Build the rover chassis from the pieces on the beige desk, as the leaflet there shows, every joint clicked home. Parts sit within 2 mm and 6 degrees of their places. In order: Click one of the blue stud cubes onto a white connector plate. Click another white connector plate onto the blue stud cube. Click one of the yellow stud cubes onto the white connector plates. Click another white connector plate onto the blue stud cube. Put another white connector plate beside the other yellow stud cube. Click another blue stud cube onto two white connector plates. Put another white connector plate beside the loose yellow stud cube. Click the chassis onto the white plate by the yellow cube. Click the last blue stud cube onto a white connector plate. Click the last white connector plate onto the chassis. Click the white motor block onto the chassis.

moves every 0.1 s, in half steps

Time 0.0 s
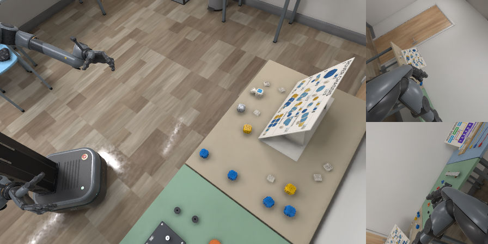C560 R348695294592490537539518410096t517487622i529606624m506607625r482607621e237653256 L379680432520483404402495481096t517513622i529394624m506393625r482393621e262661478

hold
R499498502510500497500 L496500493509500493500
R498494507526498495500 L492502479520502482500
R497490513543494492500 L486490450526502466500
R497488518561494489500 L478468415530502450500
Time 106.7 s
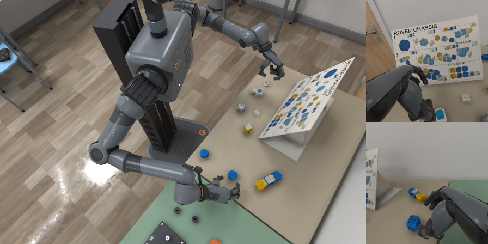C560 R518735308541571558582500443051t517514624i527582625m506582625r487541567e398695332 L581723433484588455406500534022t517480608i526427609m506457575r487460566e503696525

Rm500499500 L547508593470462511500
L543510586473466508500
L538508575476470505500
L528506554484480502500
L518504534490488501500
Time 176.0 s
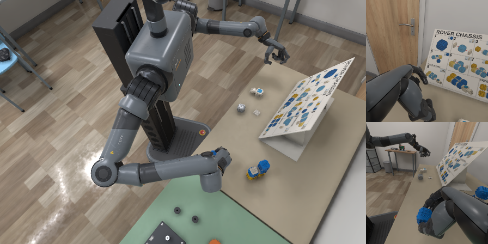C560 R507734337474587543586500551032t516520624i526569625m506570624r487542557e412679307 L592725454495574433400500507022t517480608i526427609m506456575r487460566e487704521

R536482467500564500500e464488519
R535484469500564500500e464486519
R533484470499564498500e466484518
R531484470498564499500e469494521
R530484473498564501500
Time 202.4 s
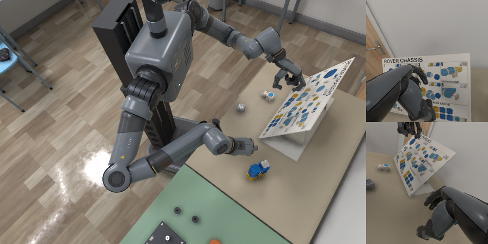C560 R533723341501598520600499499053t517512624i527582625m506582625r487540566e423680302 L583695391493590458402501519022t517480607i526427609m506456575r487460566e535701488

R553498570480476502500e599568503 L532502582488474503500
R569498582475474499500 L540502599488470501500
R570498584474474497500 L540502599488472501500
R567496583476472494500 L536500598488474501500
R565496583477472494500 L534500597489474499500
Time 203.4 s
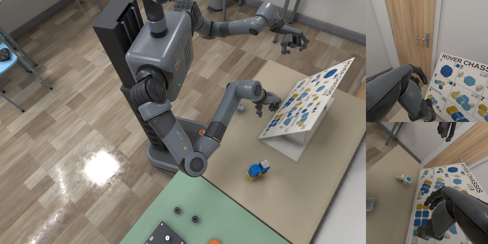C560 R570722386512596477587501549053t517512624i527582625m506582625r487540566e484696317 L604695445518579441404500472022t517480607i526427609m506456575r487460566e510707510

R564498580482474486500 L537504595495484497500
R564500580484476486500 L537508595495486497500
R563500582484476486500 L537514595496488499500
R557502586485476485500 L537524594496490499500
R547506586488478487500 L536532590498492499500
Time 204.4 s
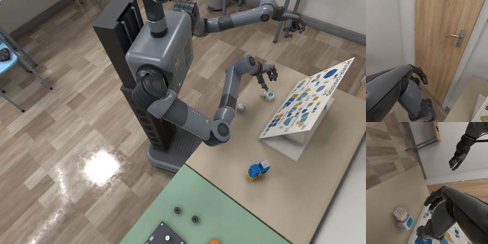C560 R579729429547581464560501580053t517512624i527582625m506582625r487540566e507693344 L623715492529575440410500457022t517480607i526427609m506456575r487460566e500706516

R419530529495488491500 L521558552
R433526521496490493500 L515546539
R449520517496492495500 L512530528
R468514511 L506514515
R481508507
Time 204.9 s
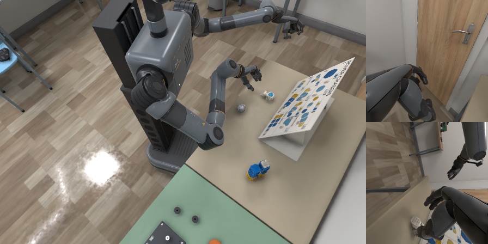C560 R565735434554577466554500584053t517512624i527582625m506582625r487540566e502699343 L626724500530574440410501456022t517480607i526427609m506456575r487460566e501706516

hold
hold
hold
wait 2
R512500492499504498500
R529500486499510498500e510492506
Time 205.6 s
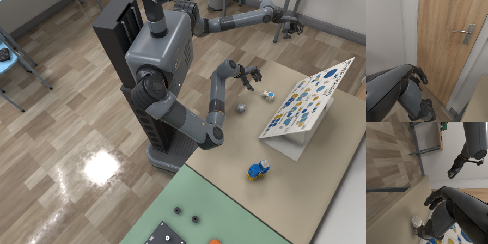C560 R566735433553577464556500583053t517512624i527582625m506582625r487540566e502699344 L626724500530575440410501456022t517480607i526427609m506456575r487460566e501706516

R543500482498516501500
R548498480498518501500
R545498481499512498500
R535498484499506498500
R523498487
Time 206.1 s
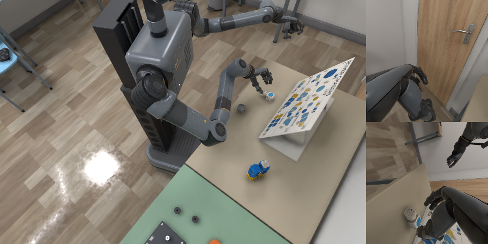C560 R577735428549576457565500576053t517512624i527582625m506582625r487540566e505697347 L626724500530575440410501456022t517480607i526427609m506456575r487460566e500706516

R513500494
hold
R500500500
hold
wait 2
R503510495
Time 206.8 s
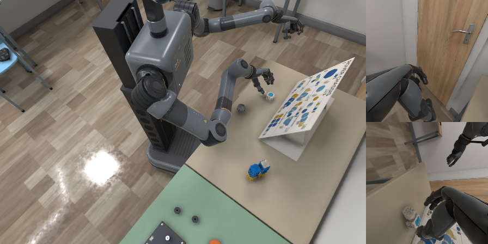C560 R578735427550576458565500576053t517512624i527582625m506582625r487540566e505697347 L626724500530575440410501456022t517480607i526427609m506456575r487460566e501706516

R508522492
R513532488502500501500
R517534485
R520534482
R518532482
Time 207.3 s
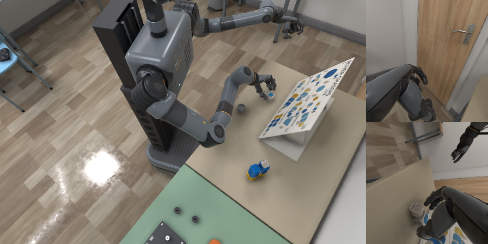C560 R583744424549577458565500576053t517512624i527582625m506582625r487540566e503698346 L626724500530575440410501456022t517480607i526427609m506456575r487460566e501706516

R515526487
R510516491
R503506497
R501502498
hold
Rt500505500i500495500m500495500
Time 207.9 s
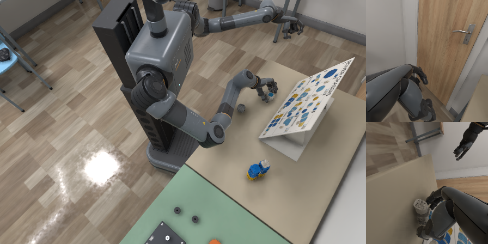C560 R584747422549577458565500576053t517512624i527582625m506582625r487540566e503699346 L626724500530575440410501456022t517480607i526427609m506456575r487460566e501706516

hold
Ri500495500m500495500
Rt500504500i499494500m500495500
Rt500504500i499494500m500495500
Rt500504500i499494500m500495500
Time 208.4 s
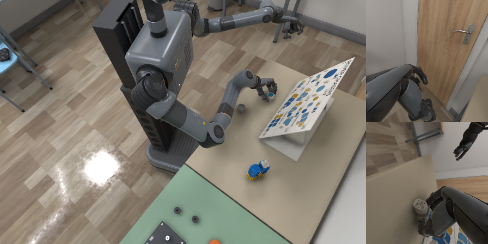C560 R584747422549577459565500576040t517518624i526574625m506574625r487540566e503699346 L626724500530575440410501456022t517480607i526427609m506456575r487460566e501706516

Rt500504500i499494500m500495500
Rt500505500i499493500m500495500
Rt500500499i500498500m500495500
Rt501507499i500495499m500497499
Rt502521495i499489497m500493497r500500498
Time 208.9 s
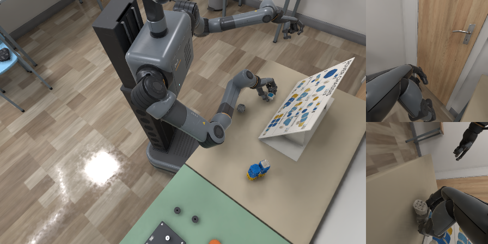C560 R584747422549577459565500576032t516519624i525568625m506568625r487540566e503699346 L626724500530575440410501456022t517480607i526427609m506456575r487460566e501706516

Rt503533490i499484495m500488494r500500497
Rt504535488i499482494m500486494r500500497
Ri498481494m500484494r500500497
Rr500500497
Rr500500497
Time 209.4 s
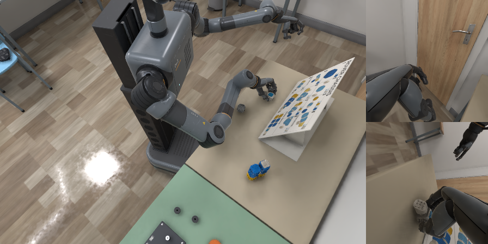C560 R584747422549577459565500576029t516522623i525568625m506568624r487540561e503699346 L626724500530575440410501456022t517480607i526427609m506456575r487460566e501706516

Rt504534488r500500497
R500488500
R499468498r500501498e510486491
R498444492e512478482
R496422485501502502500e512474476
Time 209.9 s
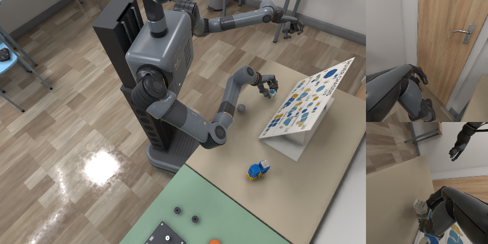C560 R584738421549577459565500576029t516522623i525568625m506568625r487541558e504696343 L626724501530575440410501456022t517480607i526427609m506456575r487460566e501706516

R496410478503502503500t505534488r500501499e511472472
R495402474503502503500e512470470
R496400472504502505500e513468471
R496400470504504507500e511466474
R495400466507504509500
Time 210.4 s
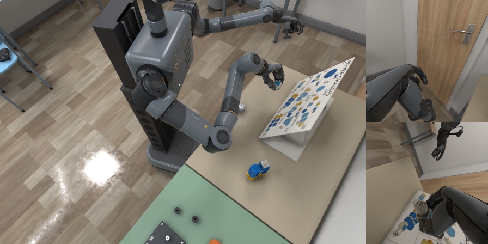C560 R583714414545580461566500575029t516522623i525568625m506568625r487542557e507688335 L626724500530575440410501456022t517480607i526427609m506456575r487460566e501706516

R495402460509506510500
R492410448512506513500
R490418436515508517500
R488432422518510518500
R488446412518510520500
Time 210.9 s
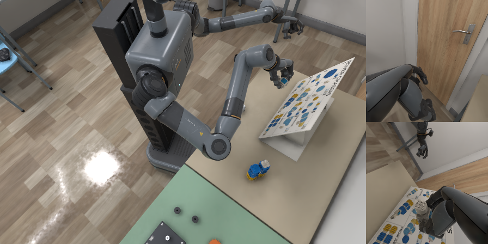C560 R580690397530591470571499570029t516522623i525568625m506568625r487542557e505682326 L626724501530575440410501456022t517480607i526427609m506456575r487460566e500706516

R485462404521510523500
R485476396526512526500
R485488394530514527500
R484496392533514528500
R484500392535516529500
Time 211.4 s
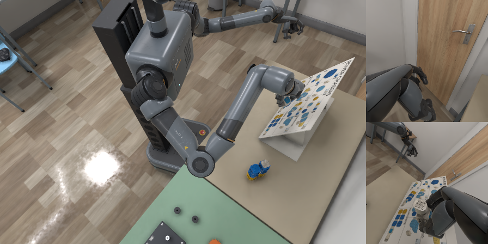C560 R575686369505600495579500562029t516522623i525568625m506568625r487542557e493683313 L626724500530575440410501456022t517480607i526427609m506456575r487460566e500706516

R486502392537516529500
R484504392539516528500
R484508392541516528500
R484516392543516527500
R483524395543516525500
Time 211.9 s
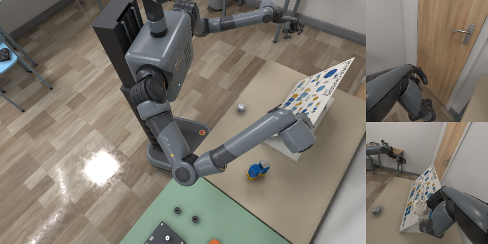C560 R570688341481592534587500549029t516522623i525568625m506568625r487542557e481686307 L626724500530575440410501456022t517480607i526427609m506456575r487460566e500706516

R482538399543516525500
R485554409541516522500
R486566421538516518500
R488572435533512515500
R490570451527510513500
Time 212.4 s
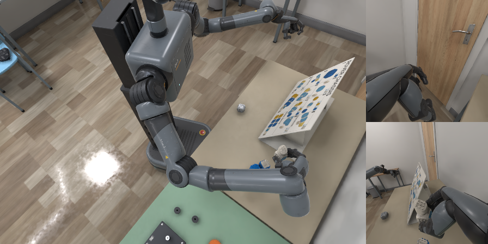C560 R566703320473569567593500537029t516522623i525568625m506568625r487542557e476690308 L626724500530575440410501456022t517480607i526427609m506456575r487460566e500706516

R495558466519506509500
R496542480511504503500t506534488i498480493r500501499
R498526492502502501500
R498512499
R500504500
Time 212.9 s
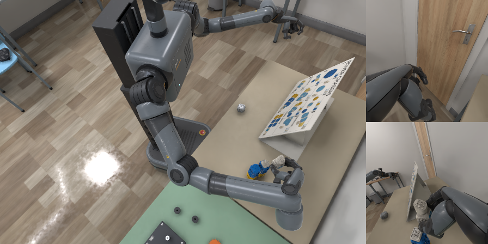C560 R565711317472563573594501535029t517522623i525568625m506568624r486543556e476692309 L626724500530575440410501456022t517480607i526427609m506456575r487460566e500706516

hold
hold
hold
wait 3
R492498502
R483498507
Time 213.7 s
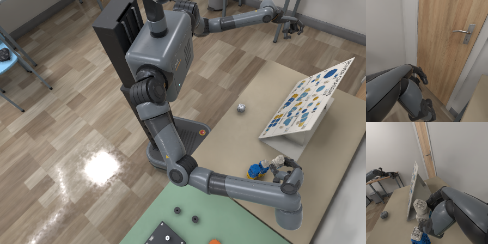C560 R564711317472563572594501535029t517522623i525567625m506568624r486543556e476692309 L626724500530575440410501456022t517480607i526427609m506456575r487460566e500706516

R476498509501500498500
R472498510
R470500511499500498500
R472502510499500498500
R481508505
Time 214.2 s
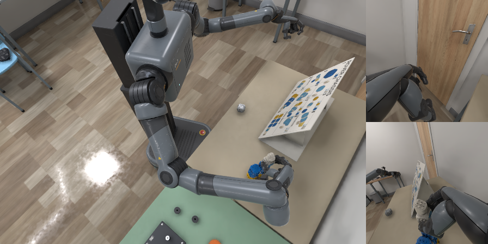C560 R557712320474564572594499535029t517522623i525567625m506568624r486543556e467696309 L626724500530575440410501456022t517480607i526427609m506456575r487460566e500706516

R490512503
R496510501502500499500
R500506500
hold
R500500500
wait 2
